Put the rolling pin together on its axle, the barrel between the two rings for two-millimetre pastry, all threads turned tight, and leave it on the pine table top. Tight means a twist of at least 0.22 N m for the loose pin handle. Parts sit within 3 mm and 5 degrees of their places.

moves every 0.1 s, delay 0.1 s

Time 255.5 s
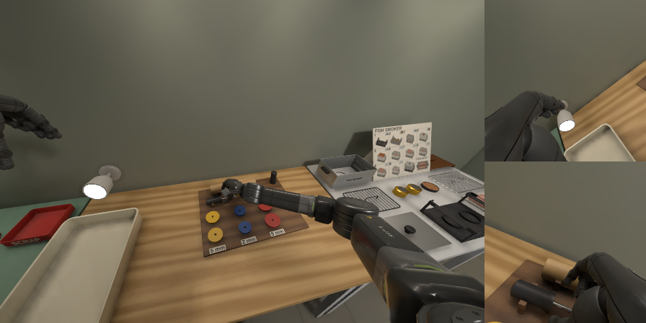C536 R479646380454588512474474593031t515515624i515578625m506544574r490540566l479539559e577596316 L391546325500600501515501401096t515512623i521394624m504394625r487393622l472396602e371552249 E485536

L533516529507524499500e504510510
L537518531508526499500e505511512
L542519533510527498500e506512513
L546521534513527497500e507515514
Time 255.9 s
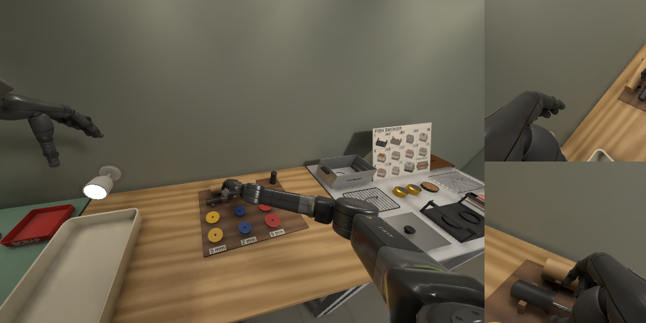C536 R479646380454588512474474593031t515515624i515578625m506544574r490540566l479539559e577596316 L402553336502600509483509402096t515512623i521394624m504394625r487393622l472396602e372555253 E485536

L549520535516528496500e507515513
L552521534518527495500e508519513
L552520533520524494500e510518516
L552519533523521492500e511522515
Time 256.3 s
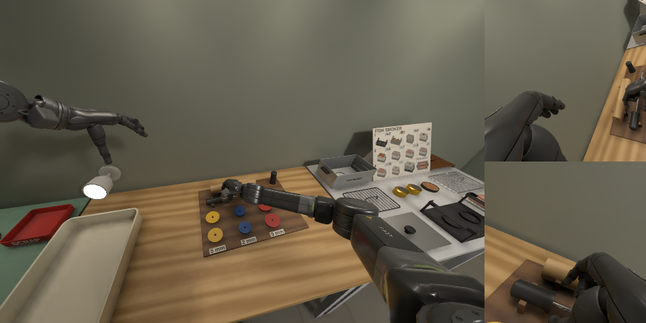C537 R479646380454588512474474593031t515515624i515578625m506544574r490540566l479539559e577596316 L421561351512596525450528418096t515512623i521394624m504394625r487393622l472396602e375560258 E485536

L549518532524517491500e512522515
L545518531525512491500e513524514
L541518531525507491500e514525513
L534518530525502491500e515525513
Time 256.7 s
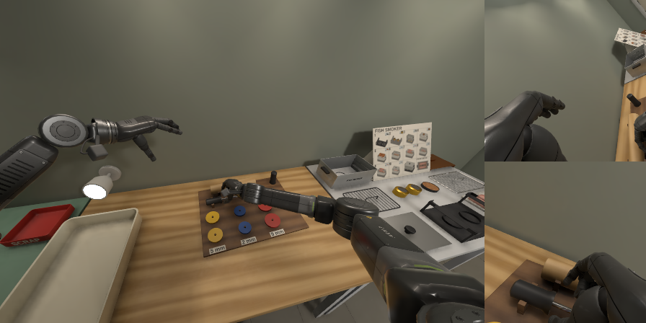C537 R479646380454588512474474593031t515515624i515578625m506544574r490540566l479539559e577596316 L441568365531582548437556445096t515512623i521394624m504394625r487393622l472396602e380569264 E485536

L527520529524497492500e515525511
L519523528522491494500e515525509
L512526526519487495500e516526508
L506529523516484497500
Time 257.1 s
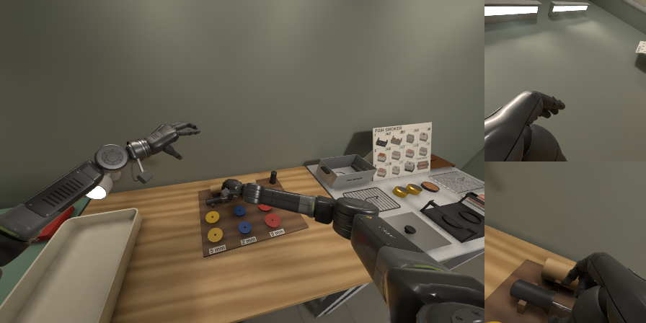C537 R479646380454588512474474593031t515515624i515578625m506544574r490540566l479539559e577596315 L452575378537560572445576465096t515512623i521394624m504394625r487393622l472396602e385578268 E485536

L500533520512481500500e517525506
L496536516510479502500e516522505
L492539512506478504500e515520504
L490541508503478505500e516521503
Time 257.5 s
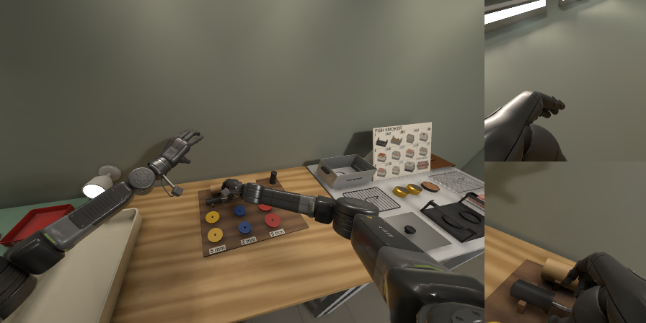C537 R479646380454588512474474593031t515515624i515578625m506544574r490540566l479539559e577596315 L452588387518545587454583467096t515512623i521394624m504394625r487393622l472396602e391588271 E485536

L489541504501479506500e515518502
L489540500499480507500e514516501
L489537497498482508500e513515501
L489534494496484508500
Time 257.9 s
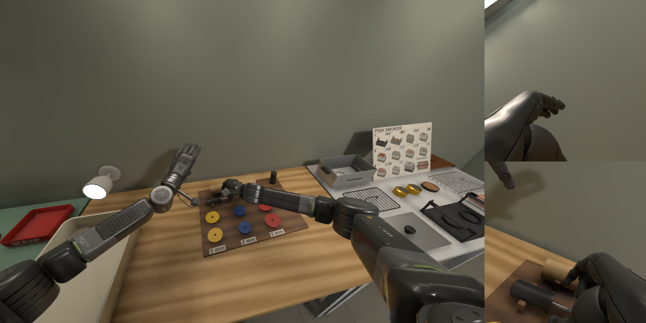C537 R479646380454588512474474593031t515515624i515578625m506544574r490540566l479539559e577596315 L447604390490543590459580457096t515512623i521394624m504394625r487393622l472396602e397595271 E485536

L491529493496487507500
L493523493496490506500
L495517494497492504500
L497510496498495503500
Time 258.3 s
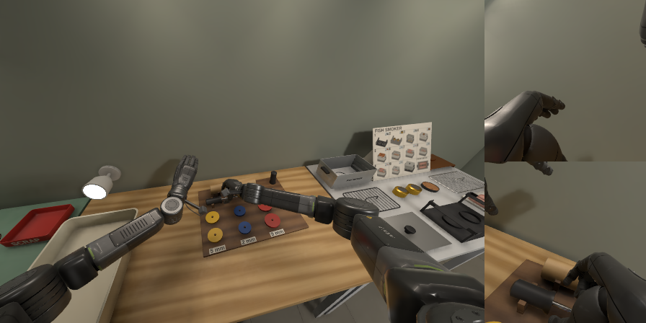C537 R479646380454588512474474593031t515515624i515578625m506544574r490540566l479539559e577596315 L442617387469546583461574445096t515512623i521394624m504394625r487393622l472396602e400599271 E485536

L498505497
hold
hold
hold
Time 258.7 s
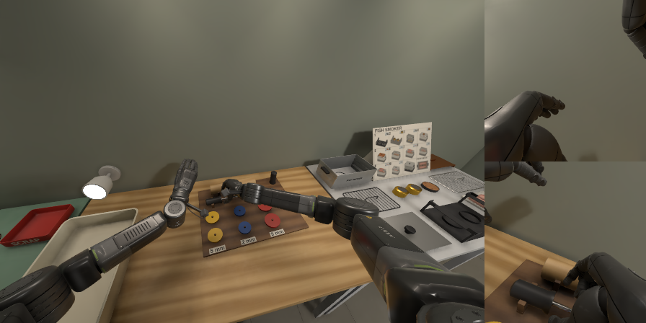C537 R479646380454588512474474593031t515515624i515578625m506544574r490540566l479539559e577596315 L441620386464546581461571442096t515512623i521394624m504394625r487393622l472396602e401601271 E485536

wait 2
L500498499500499500500
L500497498
L500497498500500500500
hold
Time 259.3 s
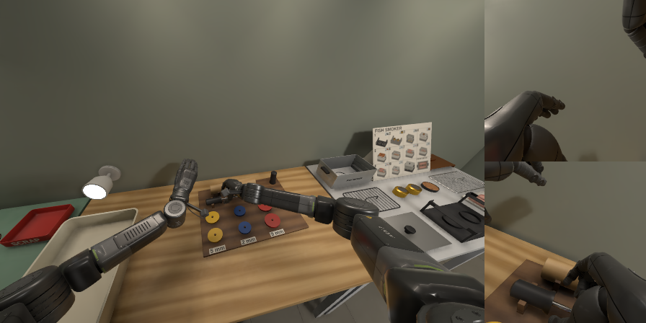C537 R479646380454588512474474593031t515515624i515578625m506544574r490540566l479539559e577596315 L441620386464547581462571441096t515512623i521394624m504394625r487393622l472396602e401601271 E485536

hold
hold
R496505500
R493511500
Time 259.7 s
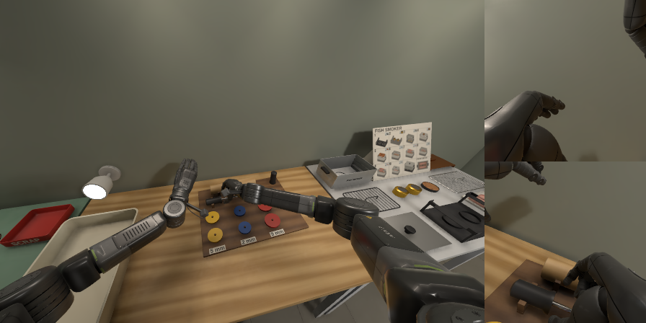C537 R479646380454588512474474593031t515515624i515578625m506544574r490540566l479539559e577596315 L441620386464547581461571442096t515512623i521394624m504394625r487393622l472396602e401600271 E485536

R491515500
R492514501
R493512501
R495510501e491502501
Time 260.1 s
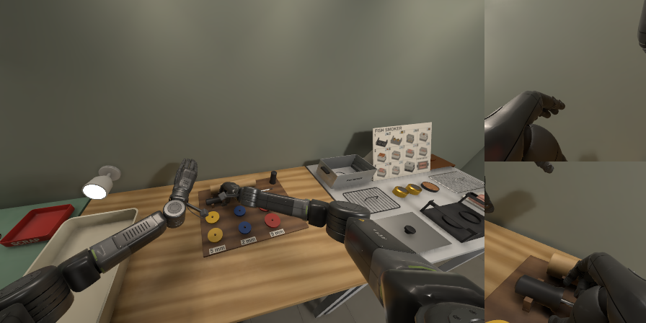C537 R476652381454588512474474593031t515515624i515578625m506544574r490540566l479539559e573599315 L441620386464547581461571442096t515512623i521394624m504394625r487393622l472396602e401600271 E485536

R496505500e494500502
hold
R500499499
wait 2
Rt500505500i500495500
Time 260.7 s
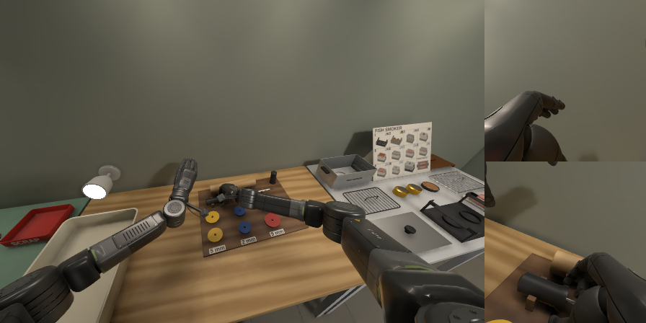C537 R475654381454588512474474593031t515515624i515578625m506544574r490540566l479539559e570600315 L441620386464547581461571442096t515512623i521394624m504394625r487393622l472396602e401600271 E485536

Rt500511500i500489500
Rt500512500i500489500
Rt500511500i500489500
Rt500503499i500495499r500500499
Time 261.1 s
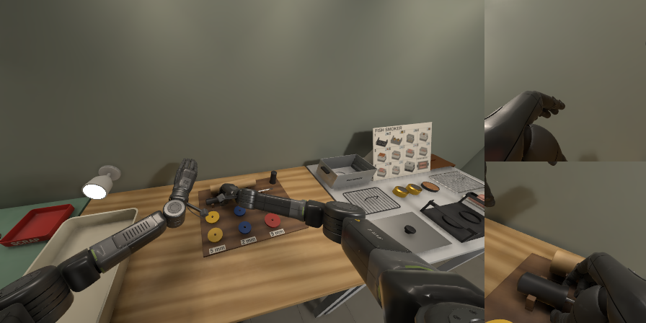C537 R475654381454588512474474593019t515523625i515571626m506544574r490540566l479539559e570600315 L441620386464547581461571442096t515512623i521394624m504394625r487393622l472396602e401600271 E485536

Rt501513496i502485496m500500497r500500497l500501498
Rt502523492i504475491l500500497
Rt502528491i504474491m500500497r500500497
Rt502529491i504473491m500500497r500500497l501500498
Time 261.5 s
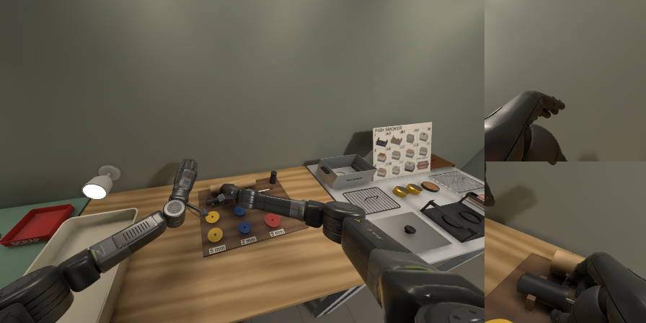C537 R475655381454588512474474593018t515524624i515569625m506544572r490540564l479539557e570600315 L441620386464547581461571442096t515512623i521394624m504394625r487393622l472396602e401600271 E485536

Rm500500497r500500497l501501498
Rt503528491m500500497r500500497l501501498
Rm500500497r500500497l500500498
hold
Ri505473490m500500497r500501497l500500498
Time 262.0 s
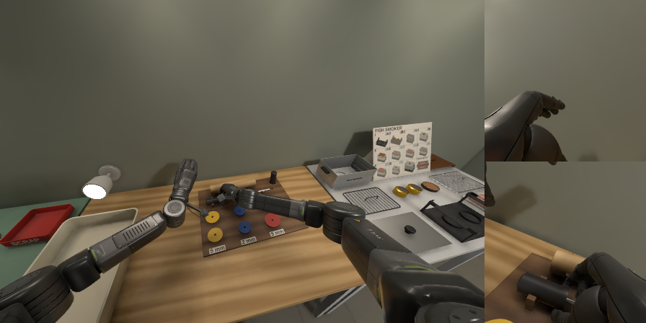C537 R475655381454588512474474593017t515524624i514569625m507544567r490540559l479540554e570600315 L441620386464547581461571442096t515512623i521394624m504394625r487393622l472396602e401600271 E485536

hold
Rm500500497l500501498
R499497499
Rm500501498r499501499l500501499
hold
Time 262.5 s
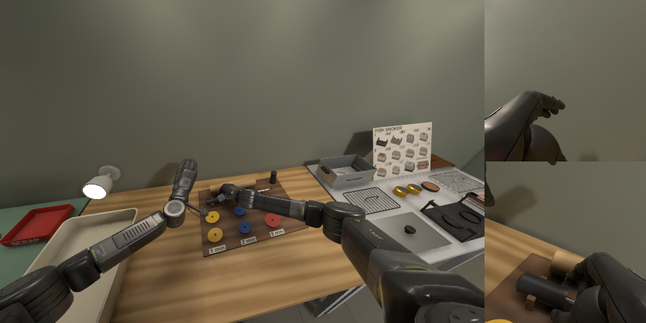C537 R475655381454588512474474593017t515524624i516569625m507544564r491541557l479540552e570600315 L441620386464547581461571442096t515512623i521394624m504394625r487393622l472396602e401600271 E485536

hold
R501493499499499502500r500502499l500501500
R502487499499499505500
R504480500498500509500
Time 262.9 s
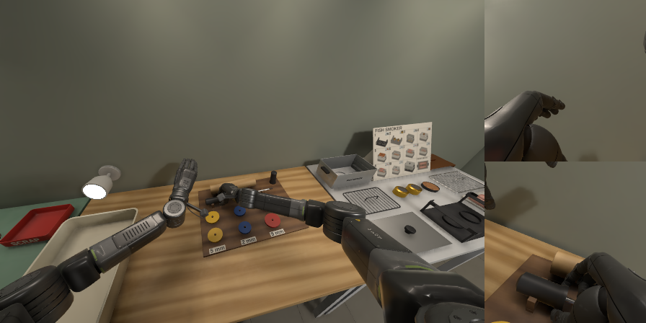C537 R475653381453588511474474593018t515524624i516569625m507545563r490543556l478542551e570600315 L441620386464547581461571442096t515512623i521394624m504394625r487393622l472396602e401600271 E485536

R504477500497500511500
R505474501496500513500
R506473501497500513500
R507474501497500513500
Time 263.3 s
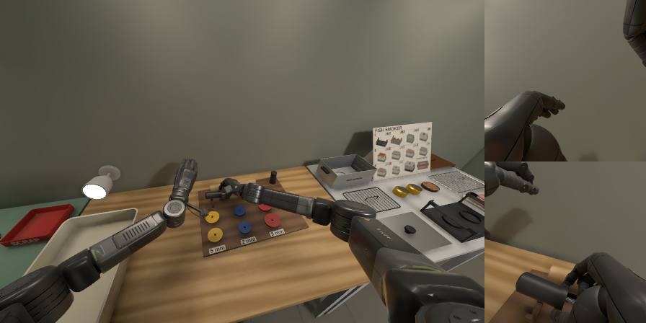C537 R476644381440580507478475594018t515524624i516569625m507545563r490543556l478542551e575598315 L441620386464547581461571442096t515512623i521394624m504394625r487393622l472396602e401600271 E485536

R508475500497499513500
R509475501496499513500
R510475502496500512500
R509478502497500510500
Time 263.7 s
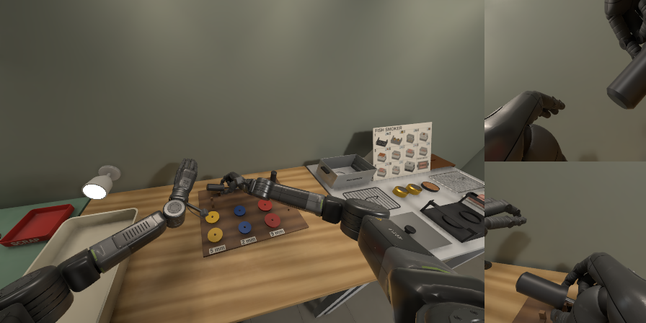C537 R478634382427568504482476595018t515524624i516569625m507545563r490543556l478542551e582596314 L441620386464547581461571442096t515512623i521394624m504394625r487393622l472396602e401600271 E485536

R508483501498500508500
R504489499
hold
hold
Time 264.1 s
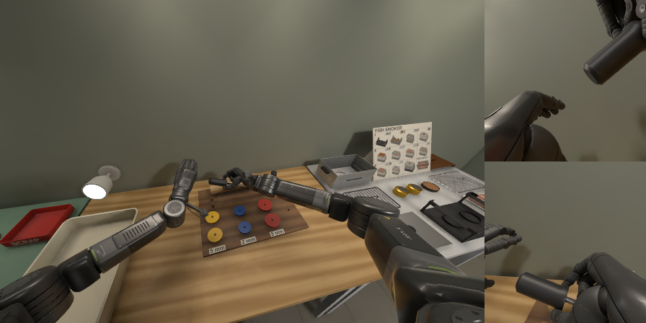C537 R481629383421561502485477596018t515524624i516569625m507545563r490543556l478542551e585593313 L441620386464547581461571442096t515512623i521394624m504394625r487393622l472396602e401600271 E485536

Rt505528491
hold
hold
hold
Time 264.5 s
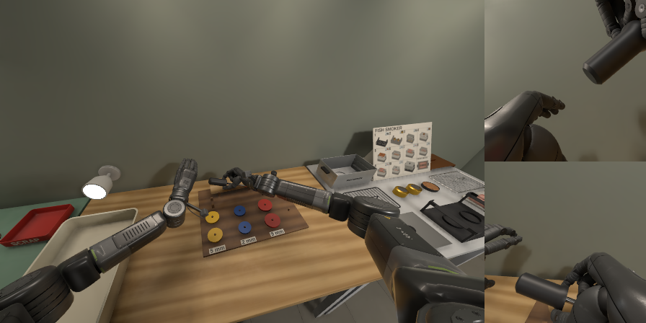C537 R481629383421562502485477596018t516524624i516569625m507545563r490543556l478542551e586593313 L441620386464547581461571442096t515512623i521394624m504394625r487393622l472396602e401600271 E485536

R499499499
hold
R499499498
hold
hold
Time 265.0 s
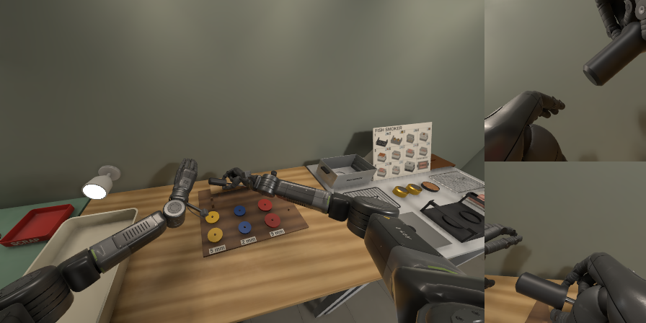C537 R480629383421562502484477596018t516524624i516569625m507545563r490543556l478542551e585593313 L441620386464547581461571442096t515512623i521394624m504394625r487393622l472396602e401600271 E485536

hold
L511503500500499500500t500495501i500505501m500506500r500506500l500504502
L523507501t500489501i500511501m500511500r500511500l500508504
L532512503500499499500t500489501i500512501m500512500r500512500l500508504
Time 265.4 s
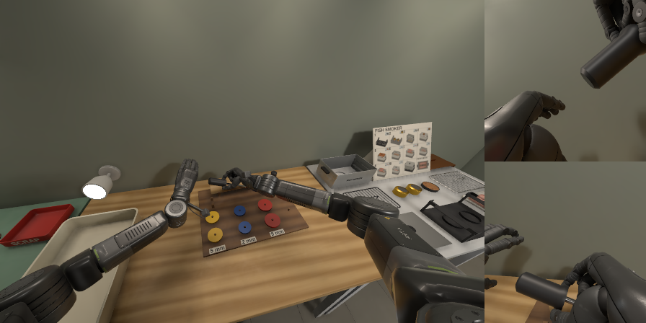C537 R480629383421562502484477596018t516524624i516569625m507545563r490543556l478542551e586593313 L444620386463547581462571441096t515509624i521398625m504397625r488397622l472398604e402601271 E485536

L532513505t500488500i500512500m500512500r500512500
L532514506t500488500i500511500m500512500r500512500l501506503
R500498499 L531513507t500488500i500511500m500512500r500512500l501510503
L530514507t500495500i500501500m500501500r500506500
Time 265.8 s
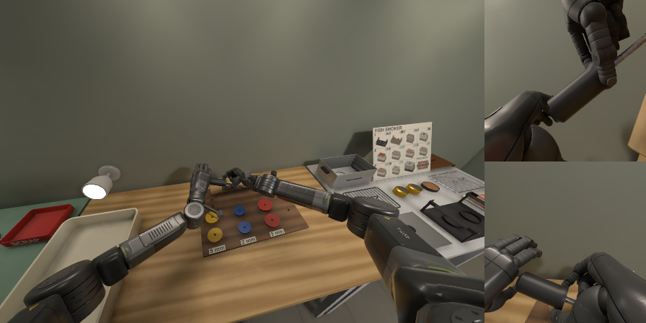C537 R480629383421562502485477596018t516524624i516569625m507545563r490543556l478542551e585593313 L456626389463547580463572441066t515494624i521414626m504413625r488413622l472406608e412605275 E485536

L528513507t501483499i500507500m500504500r500505500l500509501
L523511506t500497500i500504500m500504500r500503500l500504500
L517508504t500498500m500505500r500503500l500503500
L509504501t500495499i500504499
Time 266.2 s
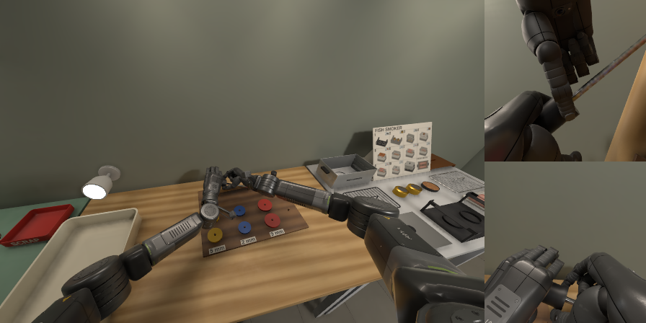C537 R480629383421562502485477596018t516524624i516569625m507545563r490543556l478542551e585593313 L466631392463547580463572441048t516483624i521420626m504419625r488419622l473417609e424607279 E485536

Lt500502500i500501500m500501500
Lm500501500
L499498499
Li500499500
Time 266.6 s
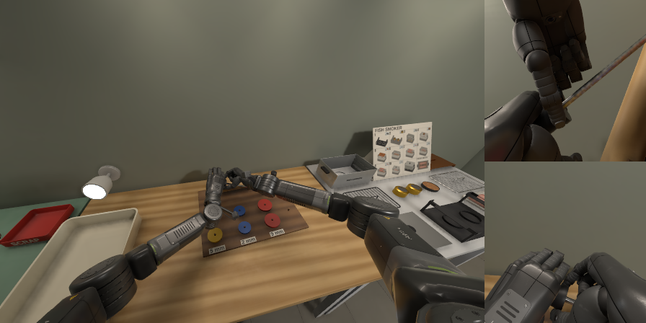C537 R480629383421562502485477596018t516524624i516569625m507545563r490543556l478542551e585593313 L468632392463547580463572441049t515485624i521421626m504420625r488420622l473418609e427607280 E485536

Lt498512500i500510501m500510501r500511500l499512501
Li501513499m499512499r498514498l499515501
Li502517497m500516495r499516496l499515500
Li501516496m501515494r500515495l501515498
Li500516495m501515493r502515494l503514497
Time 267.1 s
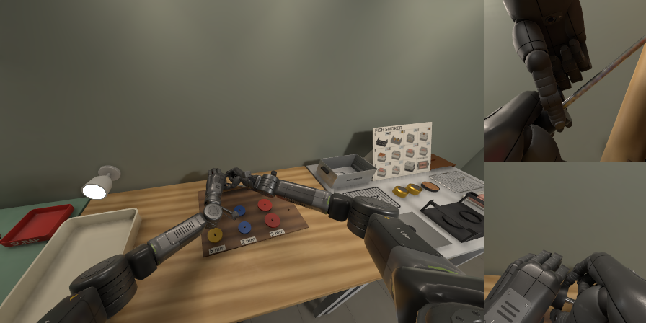C537 R480629383421562502485477596018t516524624i516569625m507545563r490543556l478542551e585593313 L468632392463547580463572441048t514496624i522434625m504433624r486433620l472432610e427607280 E485536

Li498515493m501514492r502514493l504513496
Li498514493m500513492r502513492l505512495
Li498514492m500512491r502512491l505512494
Li498513491m500511490r502512491l504511494
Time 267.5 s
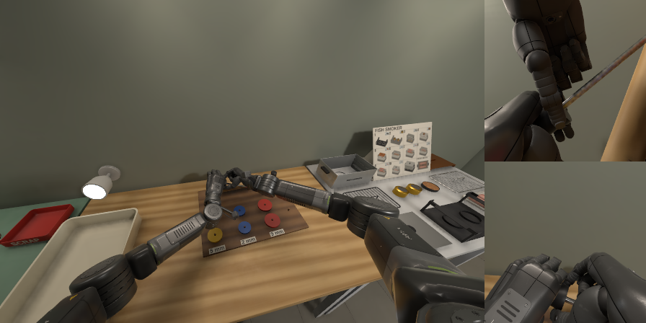C537 R480629383421562502485477596018t516524624i516569625m507545563r490543556l478542551e585593313 L468632392463547580463572441030t513497624i521453617m505451614r489451611l476448606e427607280 E485536

Li499509492m500511489r502511490l504511493
Li499506493m500510489r502510489l505510492
Li499505493m501509488r501509489l505509491
Li499505493m501508488r501508488l504509491
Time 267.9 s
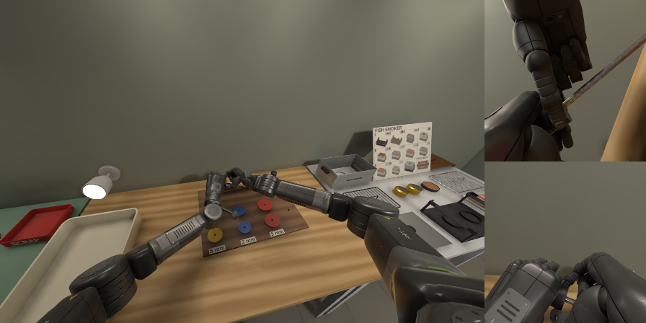C537 R480629383421562502485477596018t516524624i516569625m507545563r490543556l478542551e585593313 L468632392463547580463572441016t513497624i519466607m505465601r491466599l480463597e427607280 E485536

Li500504493m500506489r500507488l504506492
Li501502494m500503491r500505489l503504493
Li501500496m500500493r500503491l503501495
Li501498498m500499495r500501493l503500496
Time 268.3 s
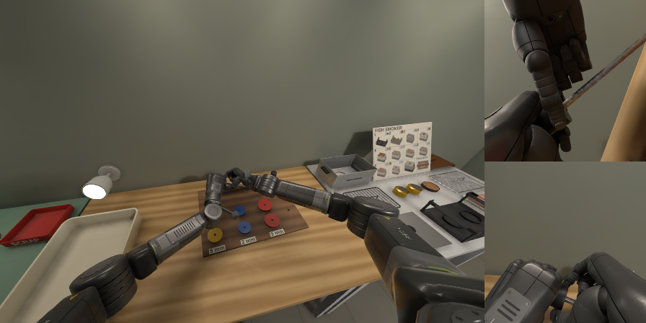C537 R480629383421562502484477596018t516524624i516569625m507545563r490543556l478542551e585593313 L468632392463547580463572441010t513497624i519471599m505473587r492475585l482472587e427607280 E485536

Li500497498m500499495r500500494l503500496
Li499497498m500498495r500499495l502500496
Li498499496m500498495r500499495l502500496
Li499501494m500498496r499499495l502499496
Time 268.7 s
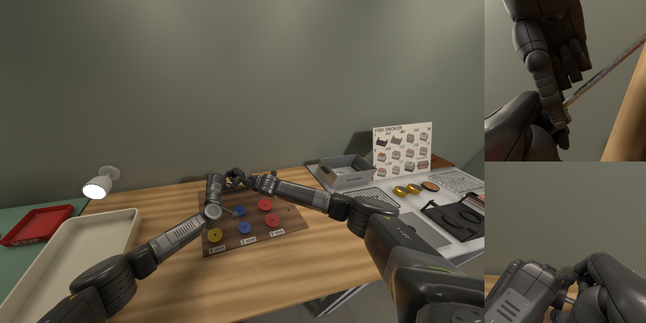C537 R480629383421562502484477596018t516524624i516569625m507545563r490543556l478542551e585593313 L468632392463547580463572441012t513497624i519469595m505472580r492475577l482474581e427607280 E485536

Li500502493m500498496r499498495l502499496
Li501503493m500498496r499498496l502499496
Li502503492m500497496r500498496l502499495
Li502503492m500497496r499498496l502499495
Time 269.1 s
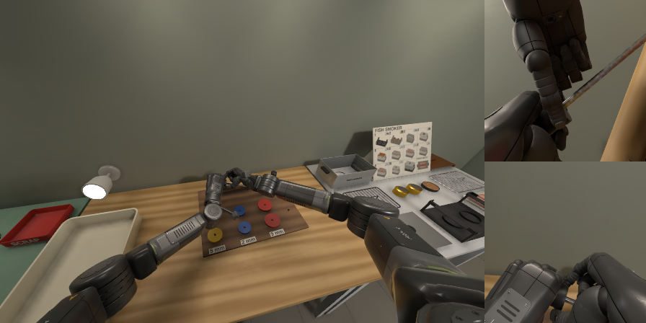C537 R480629383421562502484477596018t516524624i516569625m507545563r490543556l478542551e585593313 L468632392463547580463572441013t513497624i519470588m505469575r492473571l482473576e427607280 E485536

Li501501493m500497496r499498496l502499495
Lm500498495r499497496l502499495
Lm500498495l502499495
Lr499497497l502499494
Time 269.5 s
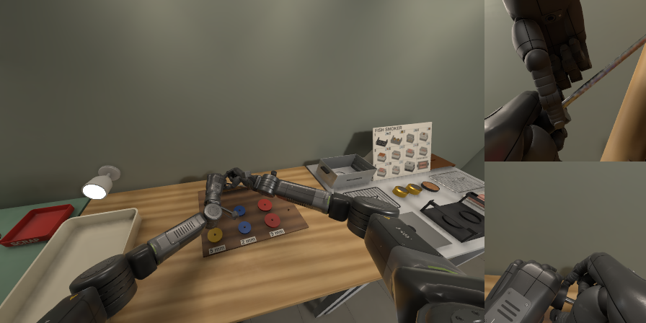C537 R480629383421562502484477596018t516524624i516568625m507545563r490543556l478542551e585593313 L468632393463547580463572441013t513497624i520472580m505467572r491472568l482472570e427607280 E485536

Lr499497497l502499494
Ll502499494
hold
L500499498500500501500
Rt504528491i503475491
R499499499t502514497i501488497
Rt499500500i499500500
Rt499499500i499501500
Rt500499500i500502500
Rt501499500i501502500
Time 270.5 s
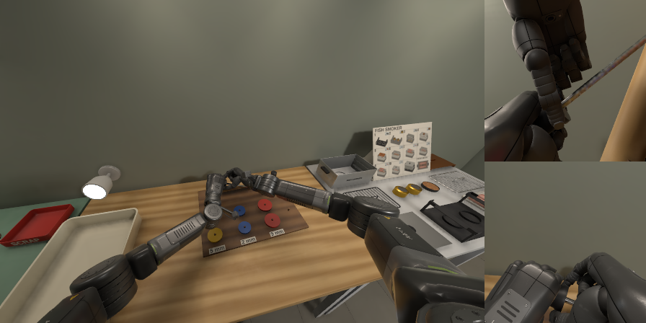C537 R480629383421562502484477596021t516521625i516570625m507545563r490543556l478542551e585593313 L468632392463547580463572441013t513497624i520471580m505467571r491471567l481471567e427607280 E485536

Rt501498500i501503500
Rt500491499i500509500m500499505r500500503l500500502
Rt499486499i499515500m500498507r500498506l501498505
Rt499485500i499519500m500498508r500499504l500499503
Rt499490500i498517499m500500506r500498505l501498505
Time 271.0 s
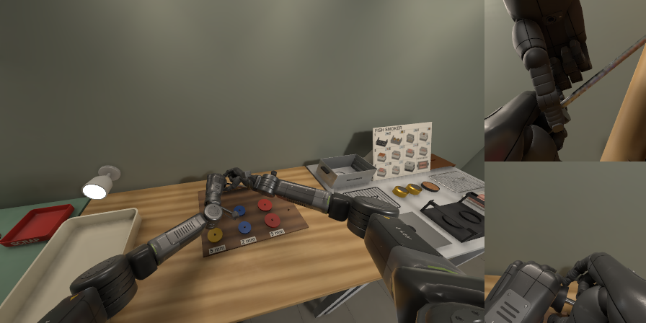C537 R480629383421562502485477596033t516513624i516578625m507544567r490543559l478541553e585593313 L468632392463547580463572441013t513497624i520471580m505467571r491471567l481471567e427607280 E485536

Ri499506500m500501504r500499504
Ri499500500m500501503r500498503
R506494498r500500502l500500502
R516486498i500498500r500500502
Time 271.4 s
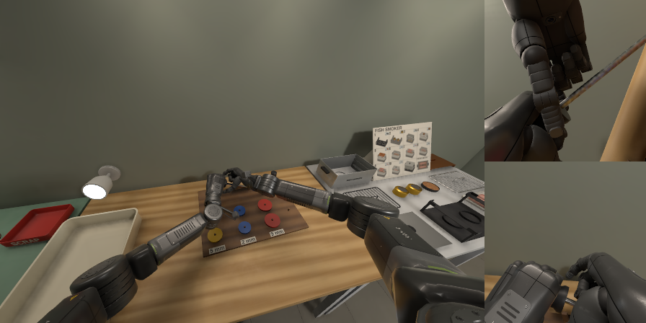C537 R480629383421562502485477596050t515503624i515592625m507544573r490541564l479539558e585593313 L468632392463547580463572441013t513497624i520471580m505467571r491471567l481471567e427607280 E485536

R529481495500499498500
R540480489499497496500e535457498
R544489481498495492500e536443498
R544500473496492487500e531438497
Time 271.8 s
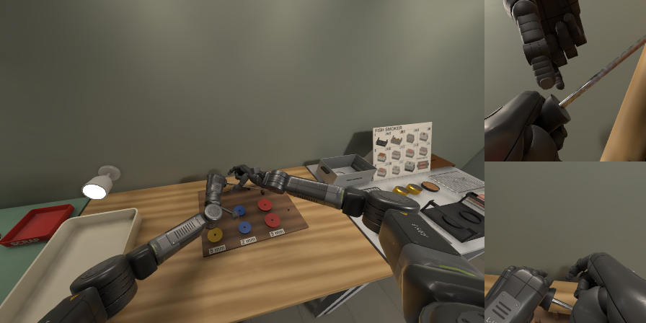C537 R490623381423564501482478596049t515503624i515590625m507544574r490540566l478539559e595584312 L468632392463547580463572441013t513497624i520471580m505467571r491471567l481471567e427607280 E485536

R543511467495491484500e524441495
R543515466495490483500e517448494
R538519463495490483500e516465490
R529523460495490484500
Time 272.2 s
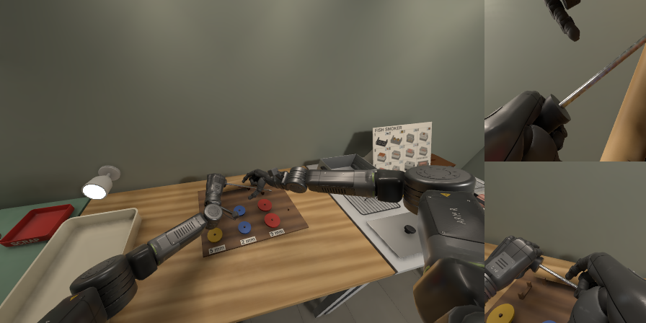C537 R508626370436576489469487594049t515503624i515590625m507544574r490541566l478539559e605563310 L468632392463547580463572441013t513497624i520471580m505467571r491471567l481471567e427608280 E485536

R511527459496492487500
R494529463498495491500
R484526470499497495500
R483520477499498497500
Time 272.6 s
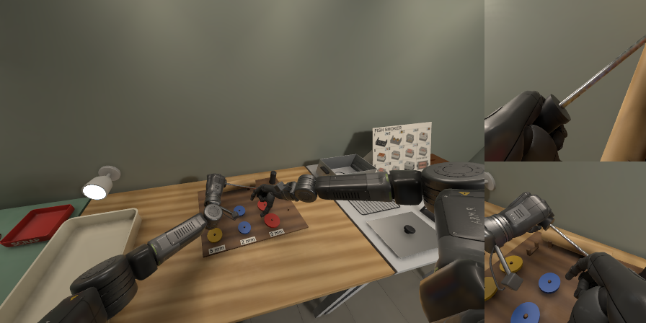C537 R515637355452585480458498591049t515503624i515590625m507544574r490541566l478539559e609561307 L468632393463547580463572441013t513497624i520471580m505467571r491471567l481471567e427608280 E485536

R489511486
hold
hold
hold
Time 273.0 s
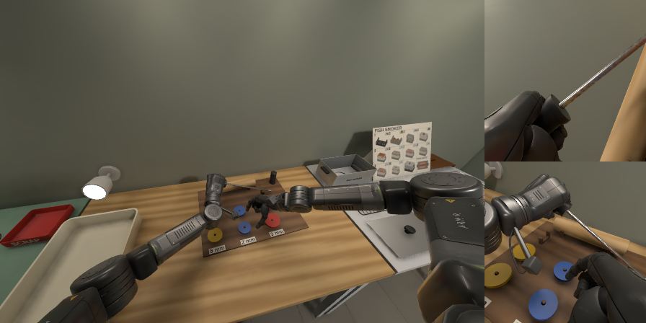C537 R511643349455587478457500590049t515503624i515590625m507544574r490541566l478539559e608567308 L468633392463547580463572441013t513497624i520471580m505467571r491471567l481471567e427608280 E485536

R499499499
hold
L500498498500500500500
L502498496501501498500e496496502
L504498494501503496500e493495502
L506497492502505493500e490495501
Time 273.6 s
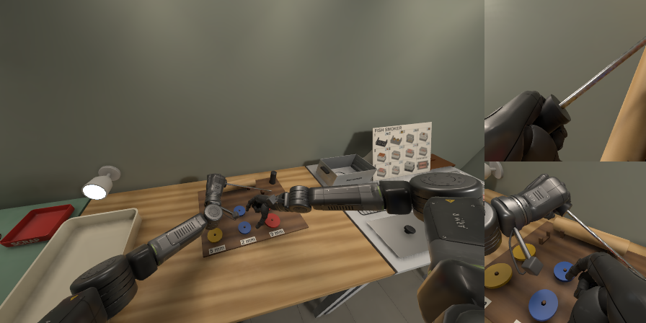C537 R511643349455586478457500590049t515503624i515590625m507544574r490541566l478539559e607567308 L468632392464547581464573442013t513497624i520471580m505467571r491471567l481471567e427607280 E485536

L508497489502507490500t493499499e489496499
L509497487503507487500i500500499e488496498
L509497485503508484500i500500498l502499497e488497498
L510497484502508481500e488498497
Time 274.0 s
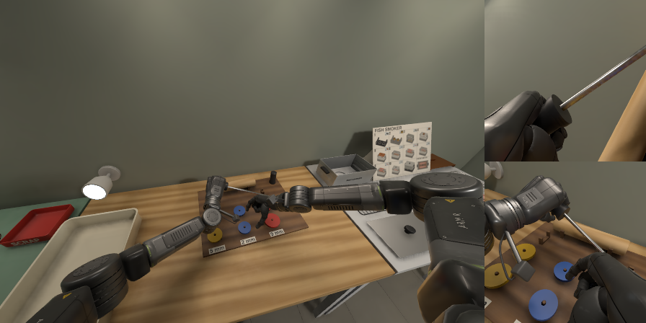C537 R511643349455586478457500590049t515503624i515590625m507544574r490541566l478539559e608567308 L472632389476548585469579447012t508496624i520472579m505467571r491470567l481471565e422606280 E485536

L508497484502509478500e488498496
L509498483502509475500l502498498e489499496
L508498482501509473500e490501495
L508498481501509471500e492503494
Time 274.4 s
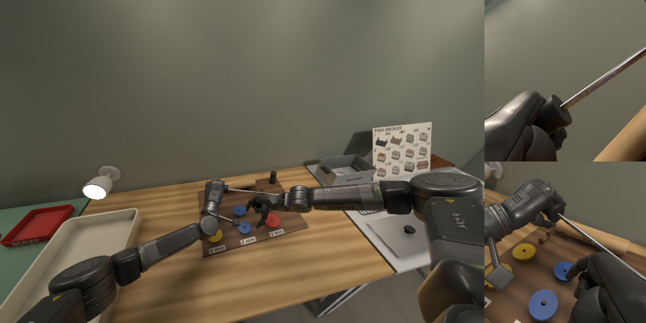C537 R511643349455586478457500590049t515503624i515590625m507544574r490541566l478539559e607567308 L477632383500548588487587453012t507496623i520472577m505467571r491469567l481471565e418605278 E485536

L506498481500509469500e493503493
L507499481499510467500e494504493
L506498481497510466500e494505493
L505498480496510465500e494505493
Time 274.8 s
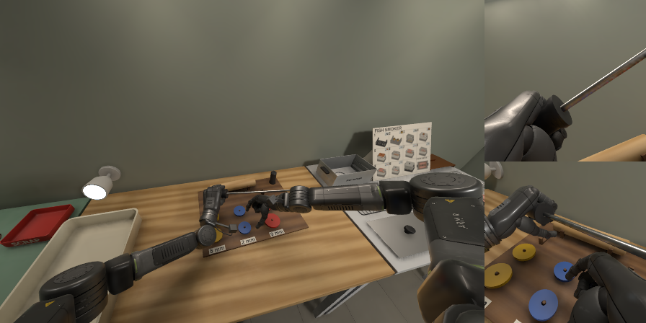C537 R511643349455586478457500590049t515503624i515590625m507544574r490541566l478539559e608567308 L481631376530541586517587453012t507496623i520472577m505467571r491469567l481470565e415606276 E485536

L505498479495510464500e494505493
L505498478494510464500e493504493
L504499476492511465500e491503493
L503498474492512467500e489500493
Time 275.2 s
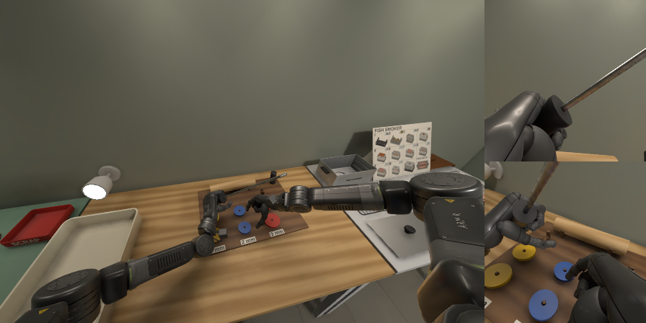C537 R511643349455586478457500590049t515503624i515590625m507544574r490541566l478539559e608567308 L485630368557525578547568444012t507496623i520472577m505467571r491469567l481470565e412608273 E485536

L502498473491512470500e487498493
L501498471491512473500e485495493
L500498470491512477500e484493494
L499498471492512481500e483491495
